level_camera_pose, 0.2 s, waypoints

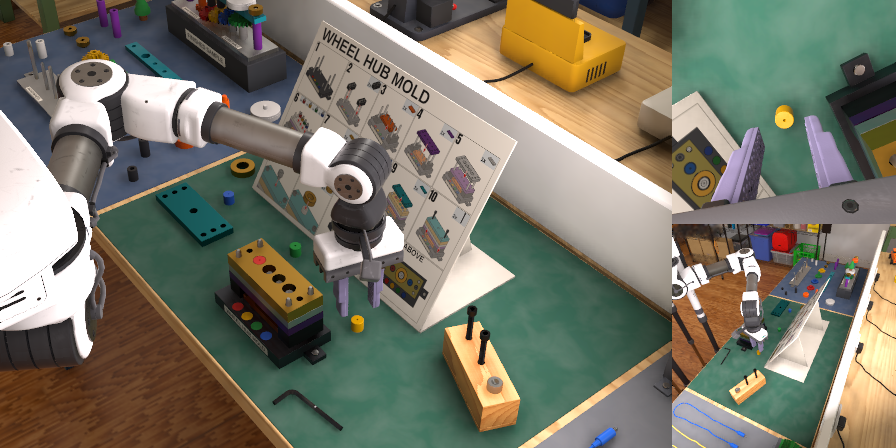R 30 927 951, 1 100 0, -93 1 -38, 36. Base. Camera 1861, 0 64 77, 100 0 0
R508732488501600500407501462036 B500500500

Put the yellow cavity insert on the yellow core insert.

R508736488
